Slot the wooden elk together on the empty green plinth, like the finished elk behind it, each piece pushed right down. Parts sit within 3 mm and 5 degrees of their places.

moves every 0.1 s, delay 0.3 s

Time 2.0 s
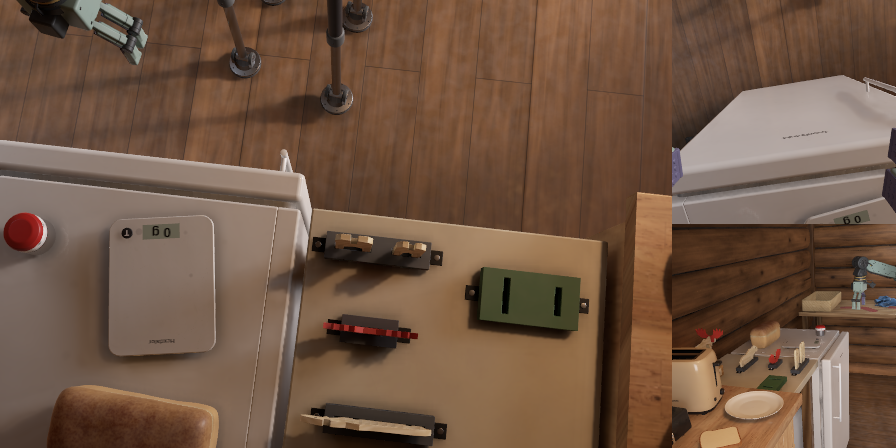C580 R418718357500600500596500472120e376690430

hold
B505501500
B517503500
B534506500
B547508500
B552508500
B550508500
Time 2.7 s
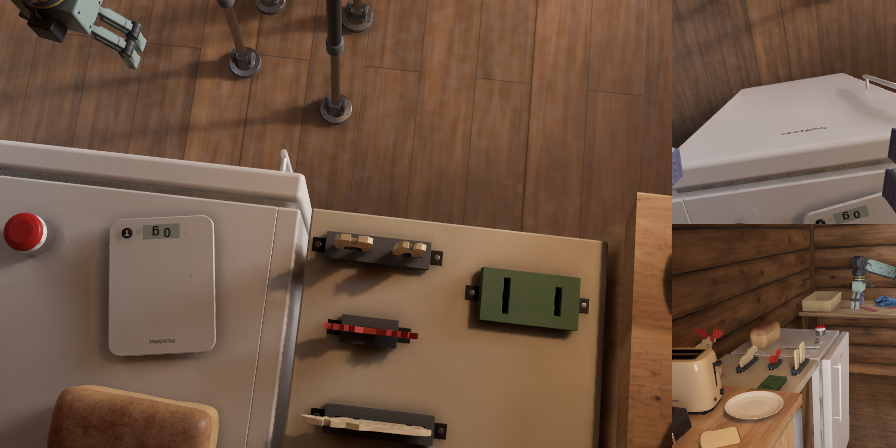C580 R418718351500600500596500472120e376690424

B538506500
B522504499
hold
hold
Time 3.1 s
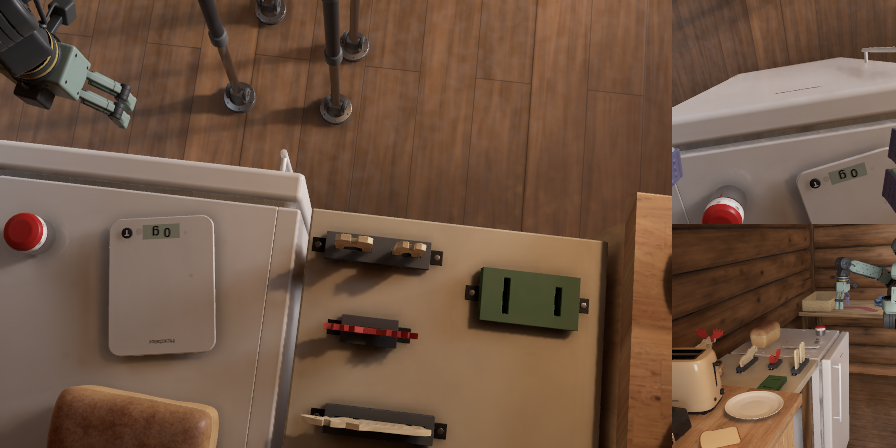C580 R415719330500600500596500472120e373690404

hold
hold
hold
hold
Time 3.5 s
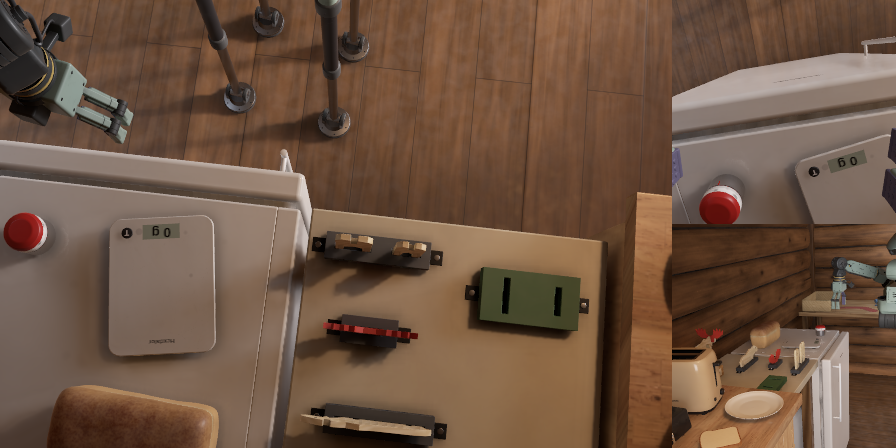C580 R415718329500600500596500472120e373690402

hold
R505501498501502499460
R512501495502505497460
R521502491503510495460
R528503488504513493460
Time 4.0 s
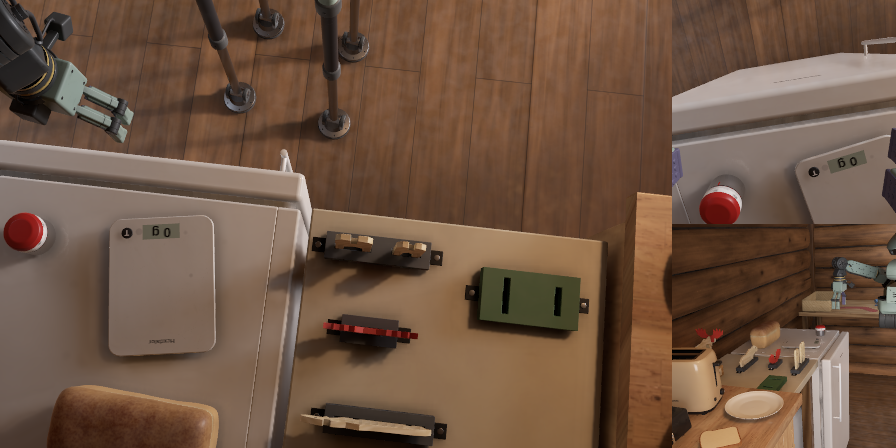C580 R415718329500600500596500471120e373690402

R533503486505515492460e507485480
R535503485506516491460e507487478
R536503484506516491460e502500472
R537503484505516490460e499509469
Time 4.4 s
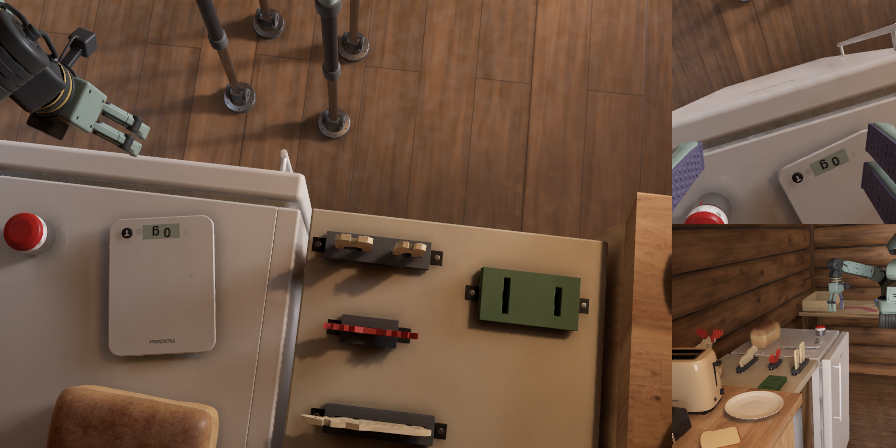C580 R426719324510599505589494455091e375685395

R537504484505517490460e497516467
R537503485506517491468e499512471
R536504484506516491500e501509474
R536503484505516491500e501513474
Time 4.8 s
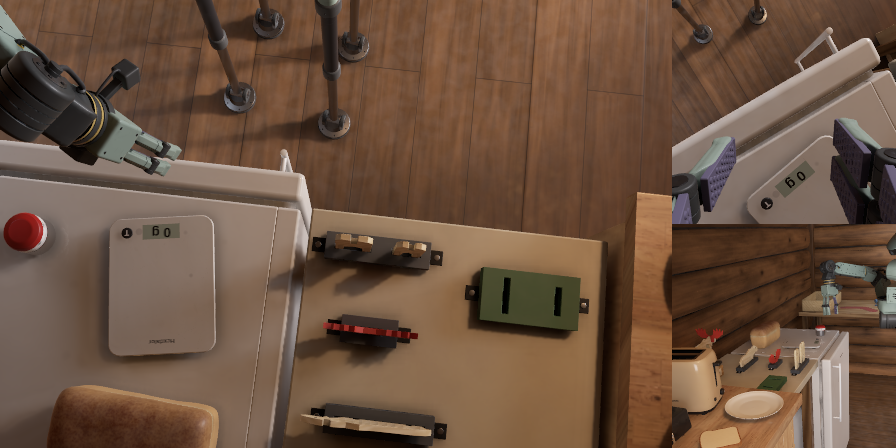C580 R441721318524597510575488435054e375686382

R536503484505517491500e501512477
R536503484505517490500e504506481
R536503484506517490500
R536503484505517490500e504507482
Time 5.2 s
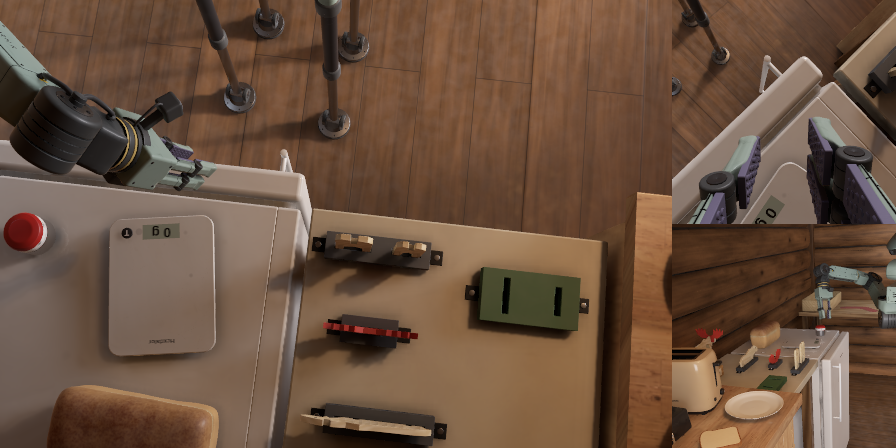C580 R456722311538592510556486418031e376691371

R536503484505517491500e503514479
R536504484505517491500
R536504484505516491500
R537503483505517490500
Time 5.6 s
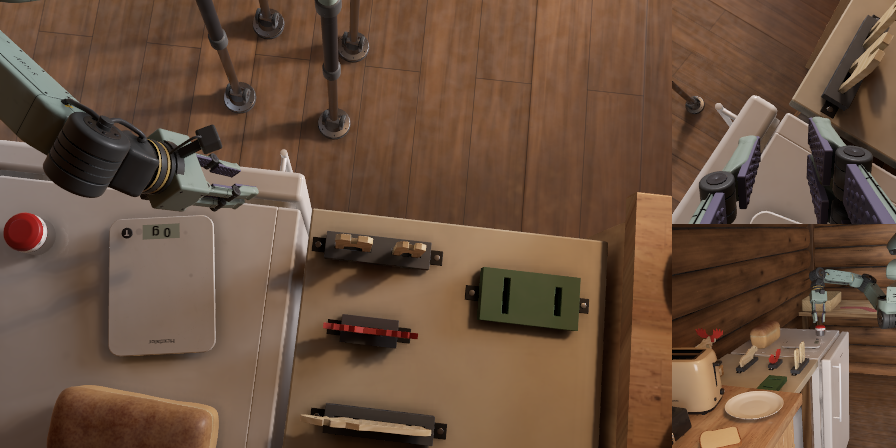C580 R471723304552585507533488406031e378693363

R537503484505517490500
R535505484505516491500
R534509484505515491500
R532513486504514492500e508494490
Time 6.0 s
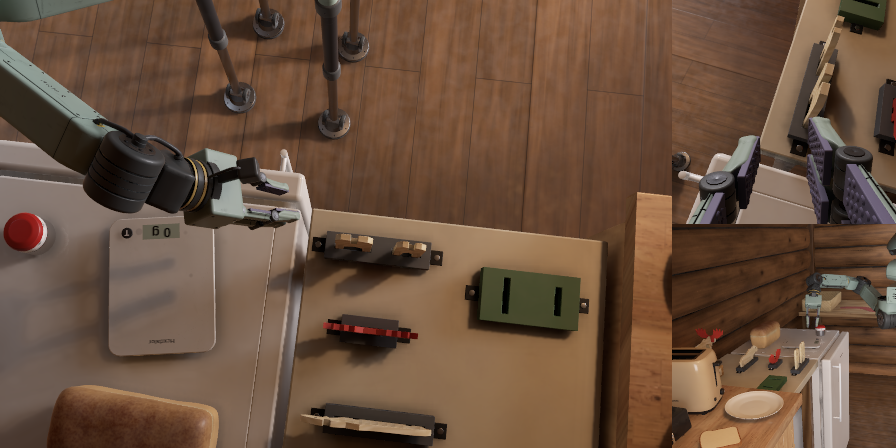C580 R486725298563578500509493401031e381694357

R523516491502510495500
R514517495501505497500
R505511498500502499500
R501504499
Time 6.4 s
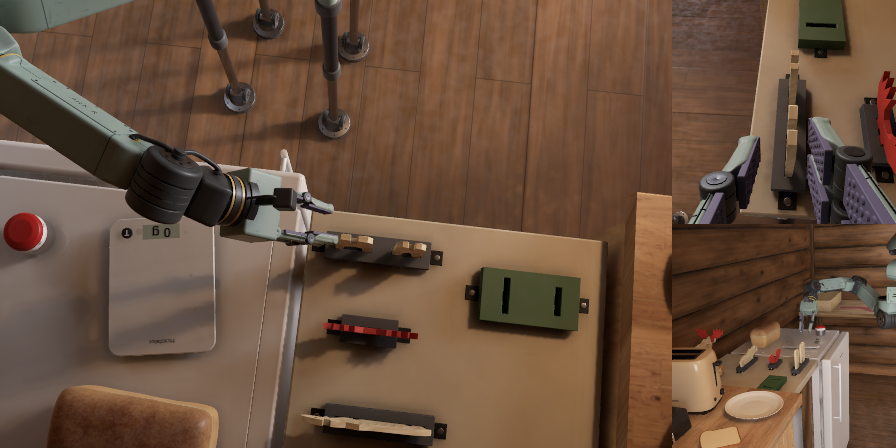C580 R499730292570571493490500401031e385692352

hold
hold
R502507499
R505514499
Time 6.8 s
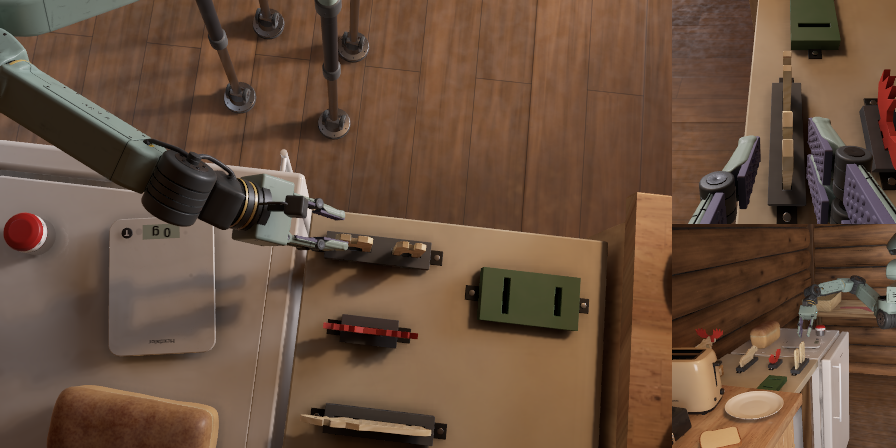C580 R500732292570571492488500401031e385692351

R509521499
R511524498
R511526498
R511527498499500500500
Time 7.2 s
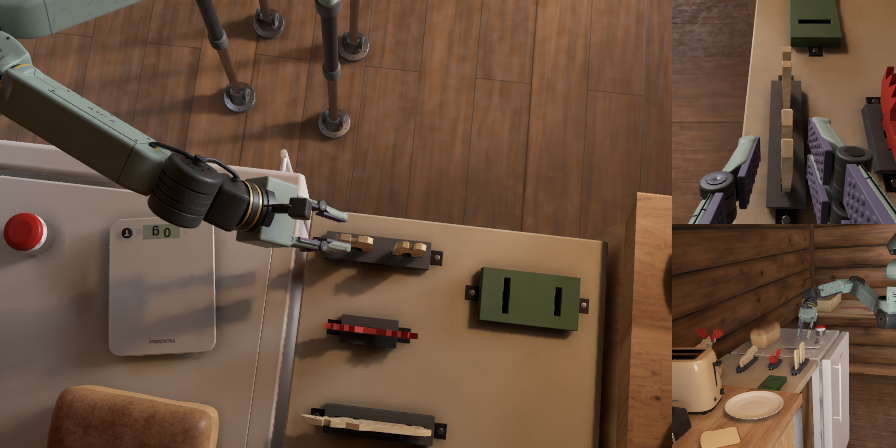C580 R502737291570571492488500401031e386693349

R509523498
R507517498
R504509499
hold
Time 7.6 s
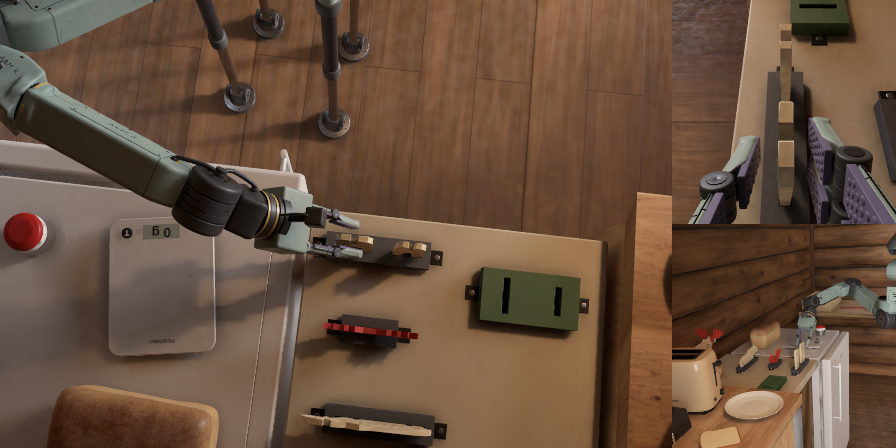C580 R507748290570571492488500401031e388696344

R500500500
R500500500500500500469
hold
hold
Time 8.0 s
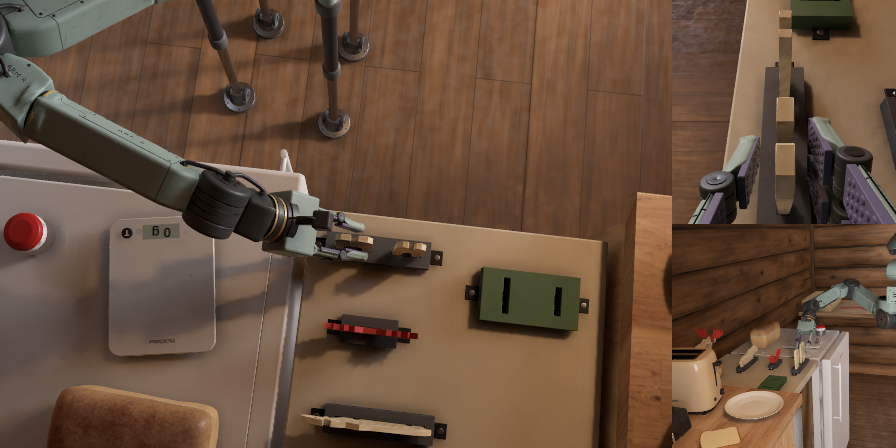C580 R508750290570571491488499401031e389696343

hold
hold
hold
hold
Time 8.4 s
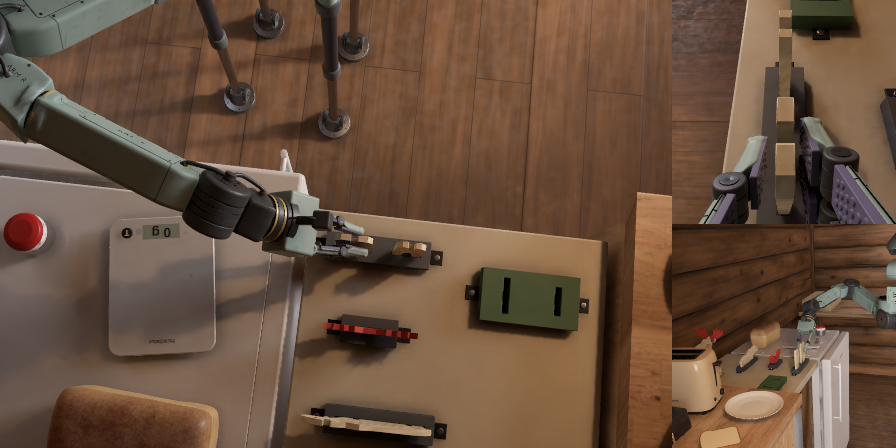C580 R508750290570571491488500401012e389696343

hold
R500499500
R500492500
R499484499500501500500
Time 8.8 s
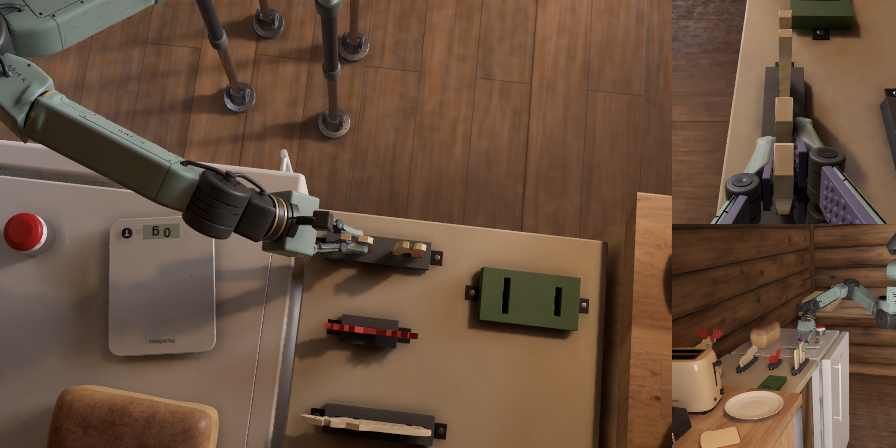C580 R508750290570571491488500401009e389696343

R499477498500502500500
R499475495500503500500e500493504
R499480488500507499500e501496502
R499488481500512499500e502497500
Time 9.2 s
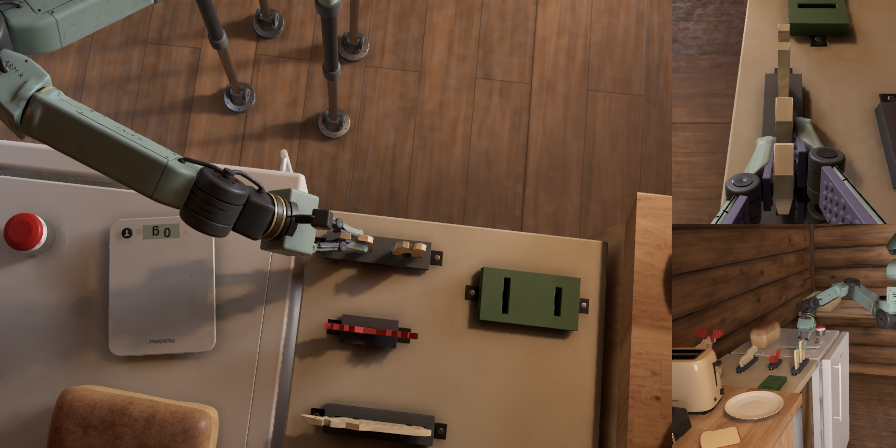C580 R507745290570571490487499401008e389694345

R505493478500517500500e506492497
R512495480500520500500e513485493
R523497484500521500500e522475490
R530499489500520500500e530469488
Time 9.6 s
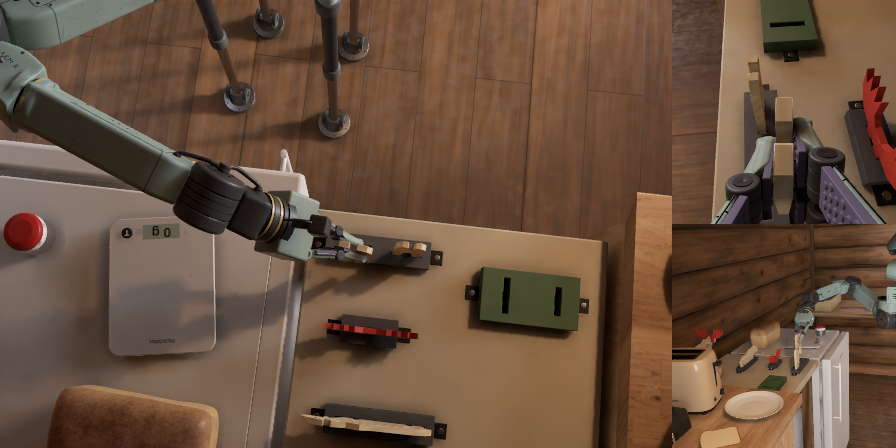C580 R508739283568570480472500404008e390692344

R537499493500520500500e538469484
R539499495499520500500e542476480
R541499495499520500500e544487474
R540499495499520500500e545500469
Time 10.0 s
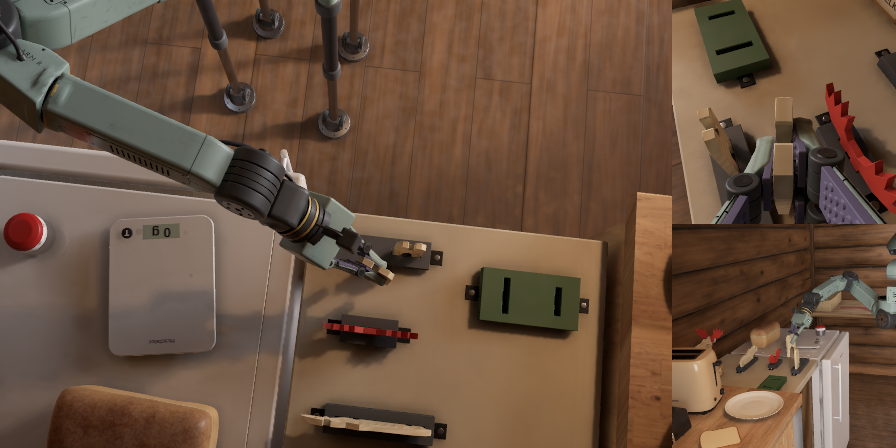C580 R519738278560571462446500416008e401681339

R541499495500521500500e548510465
R541500495500521500500e552516464
R541499495499520500500e556520466
R541499495499520500500e560522470
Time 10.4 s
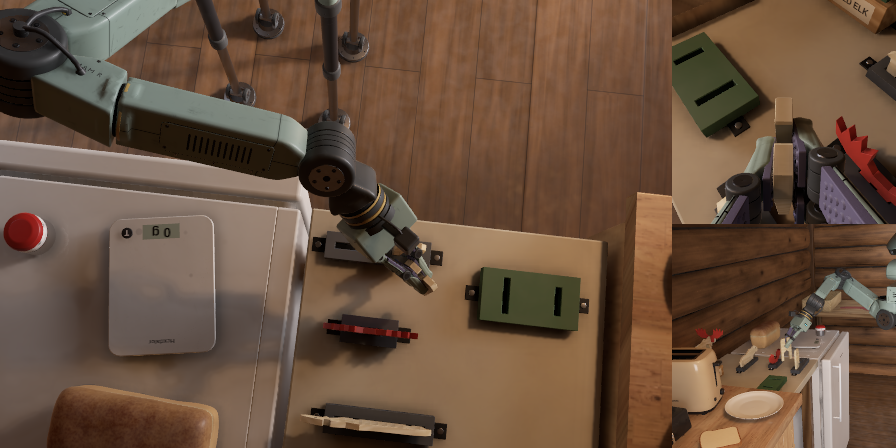C580 R535738275547571447425500434008e419680327

R540500496499520500500e564526474
R540500496500521500500e567526480
R539501496500520500500e568528486
R537501497500520500500e568522494
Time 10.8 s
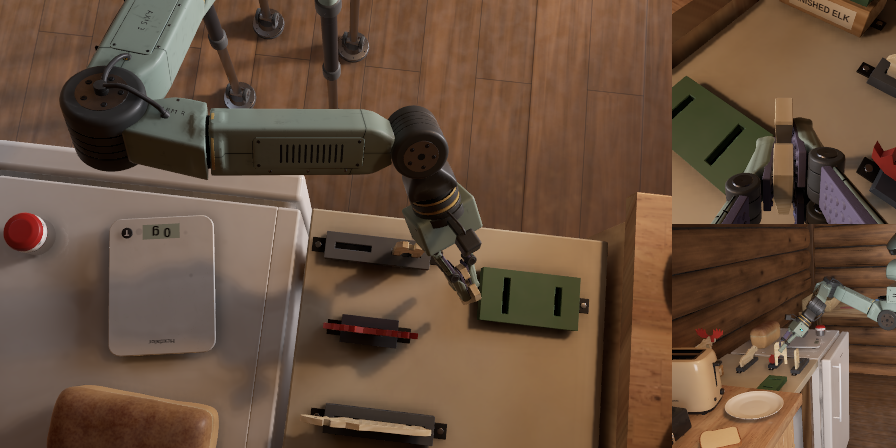C580 R552737273530571436409500458008e443689314

R530502498499520500500
R523501499499520500500
R513502499499519500500
R505504500500517501500
